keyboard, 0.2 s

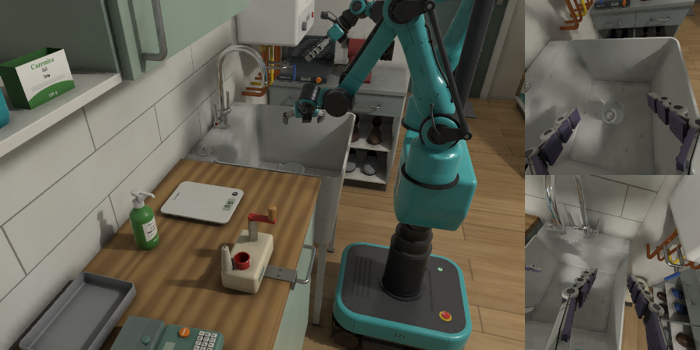R 191 491 1623, -67 72 19, 27 0 96, 60. L 141 685 1397, -2 71 71, 100 -1 4, 116. Camera 1089, -1 56 83, 100 2 0

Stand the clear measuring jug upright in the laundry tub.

esc
